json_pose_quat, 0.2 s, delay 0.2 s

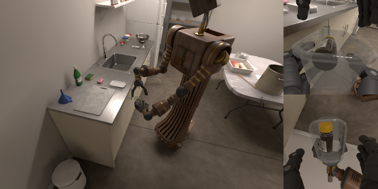R 473 -151 958, 14 51 -85, -97 25 -1, 123, tips 0 -71 145, 23 69 146, 0 69 147, -23 69 147. L 494 -93 888, -25 -92 -29, -97 26 0, 68, tips 0 45 145, 23 -43 146, 0 -41 146, -23 -9 142. Camera 1050 721 1844, -44 -63 -65, -85 52 7
{"right": {"position": [0.473, -0.151, 0.958], "rotation": [0.218, -0.589, 0.761, 0.164], "gripper": 0.123, "thumb": [0.000, -0.071, 0.145], "index": [0.023, 0.069, 0.146], "middle": [0.000, 0.069, 0.147], "ring": [-0.023, 0.069, 0.147]}, "left": {"position": [0.494, -0.093, 0.888], "rotation": [0.471, 0.490, -0.638, 0.361], "gripper": 0.068, "thumb": [0.000, 0.045, 0.145], "index": [0.023, -0.043, 0.146], "middle": [0.000, -0.041, 0.146], "ring": [-0.023, -0.009, 0.142]}}

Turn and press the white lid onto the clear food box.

{"right": {"position": [0.473, -0.158, 0.959], "rotation": [0.216, -0.597, 0.755, 0.164], "gripper": 0.122}, "left": {"position": [0.493, -0.093, 0.889], "rotation": [0.471, 0.490, -0.638, 0.362], "gripper": 0.054, "thumb": [0.000, 0.016, 0.139], "index": [0.023, -0.023, 0.143], "middle": [0.000, -0.021, 0.143]}}
